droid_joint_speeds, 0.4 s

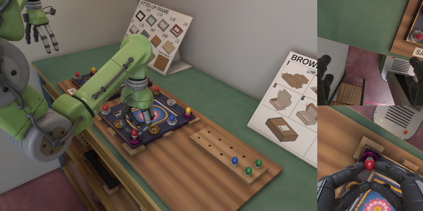R joints -11 -23 31 103 122 145 18, 367 -141 76, 0 0 -100, -43 90 0, 13, tips 18 -15 146, 18 14 146, -18 6 143, -18 -6 143. L joints 46 -29 78 63 60 -147 114, 336 458 168, 0 0 -100, 17 -99 0, 126, tips 18 74 147, 18 -74 147, -18 -74 147, -18 74 147. Torso joints 801. Base. Camera -29 -627 584, 59 59 -56, 73 -68 5

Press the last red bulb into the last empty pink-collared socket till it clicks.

[0.00, 0.04, -0.11, -0.01, 0.11, -0.15, 0.11, 1.00, 0.000, 0.000, 0.000, 0.000, 0.000, 0.000, 0.000, 0.000, 0.000, 0.000, 0.000, 0.000, 0.00, 0.00, 0.00, 0.00, 0.00, 0.00, 0.00, 0.00, 0.000, 0.000, 0.000, 0.000, 0.000, 0.000, 0.000, 0.000, 0.000, 0.000, 0.000, 0.000, 0.000, 0.000, 0.000, 0.000]
